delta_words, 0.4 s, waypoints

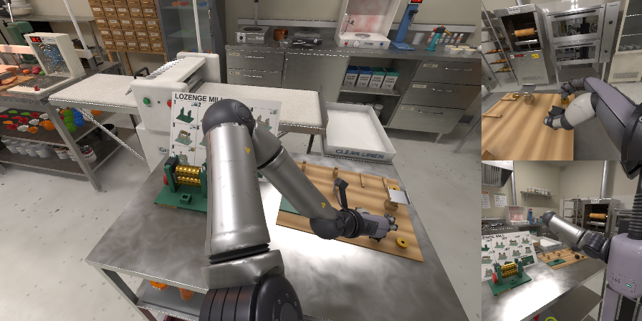R 349 481 349, 46 56 70, 86 -7 -51, 48, tips 12 9 104, 20 70 105, 6 70 105, -8 34 55. Base. Head -78 40. Camera 603, 0 64 76, 100 0 0

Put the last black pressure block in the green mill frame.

R right 28 down 35 near 33 tipaway 1 cw 2 tipleft 4 open 1t500500500i500500500m500500500r500500500 B500500500 E502500
